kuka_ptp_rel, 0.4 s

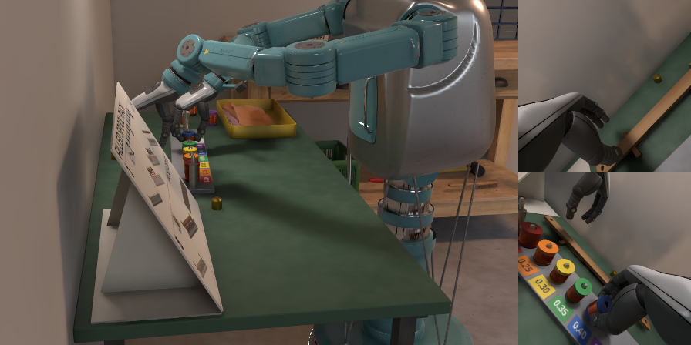R joints 81 29 -85 104 33 -76 74, 566 -75 56, 7 1 -100, 99 9 7, 27, tips 15 26 124, 21 67 125, 4 68 125. L joints 92 25 -86 78 51 -64 55, 671 109 105, 3 0 -100, -99 10 -3, 48, tips 15 -16 125, 22 -78 125, 4 -78 126. Torso joints 230. Base. Camera 691 1512 535, -18 -92 -34, -98 18 3

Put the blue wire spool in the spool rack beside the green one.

R: PTP_REL {A1 -1.15, A2 -0.16, A3 -0.46, A4 -0.76, A5 -1.30, A6 0.98, A7 0.27}
R: GRIP(11.7)
L: GRIP(47.9)
